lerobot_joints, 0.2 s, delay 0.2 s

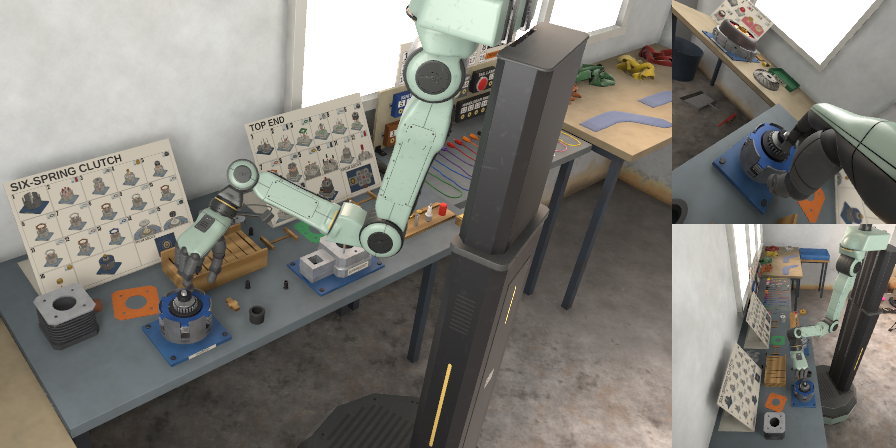R joints -21 3 107 40 -86 -57, 442 296 124, 2 15 -99, 10 98 15, 28, tips 19 22 148, 20 85 149, 8 53 89, -13 48 80. Torso joints 704. Base. Camera -425 1201 1178, 41 -71 -58, -83 -55 8
{"j1.pos": -21.0, "j2.pos": 2.5, "j3.pos": 107.2, "j4.pos": 39.5, "j5.pos": -86.0, "j6.pos": -57.4, "grip.pos": 24, "thumb_x.pos": 19.4, "thumb_y.pos": 22.2, "thumb_z.pos": 148.5, "index_x.pos": 19.7, "index_y.pos": 85.2, "index_z.pos": 149.1, "middle_x.pos": 8.3, "middle_y.pos": 52.6, "middle_z.pos": 89.1, "ring_x.pos": -13.3, "ring_y.pos": 48.4, "ring_z.pos": 79.6, "t1.pos": 703.9, "forward.pos": 0.0, "left.pos": 0.0, "turn_left.pos": 0.0}

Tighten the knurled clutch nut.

{"j1.pos": -23.0, "j2.pos": 8.2, "j3.pos": 100.1, "j4.pos": 43.7, "j5.pos": -93.9, "j6.pos": -67.7, "grip.pos": 25, "thumb_x.pos": 19.5, "thumb_y.pos": 22.3, "thumb_z.pos": 148.5, "index_x.pos": 20.0, "index_y.pos": 88.9, "index_z.pos": 149.7, "middle_x.pos": 8.2, "middle_y.pos": 52.2, "middle_z.pos": 88.4, "ring_x.pos": -13.3, "ring_y.pos": 48.4, "ring_z.pos": 79.7, "t1.pos": 703.8, "forward.pos": -0.4, "left.pos": 0.0, "turn_left.pos": 0.1}
